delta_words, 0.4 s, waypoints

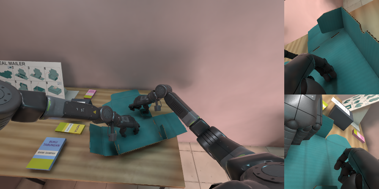R -19 582 469, -14 99 3, -98 -14 15, 31, tips 16 15 107, 16 78 107, 6 44 74, -10 40 66, -21 39 60. L -62 596 334, 0 100 0, -93 0 -38, 40, tips 16 -18 124, 24 -73 125, 6 -74 125, -9 -41 62, -21 -39 57. Base. Camera 613, 0 68 73, 100 0 0

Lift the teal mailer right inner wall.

R right 79 up 53 away 17 tipnear 1 ccw 6 open 1t499500500i500500500m500500500r500501500l500500500 L down 11 near 2 tipaway 0 close 15t499496500i500500501m500500500r499500500l500500501 B500500500
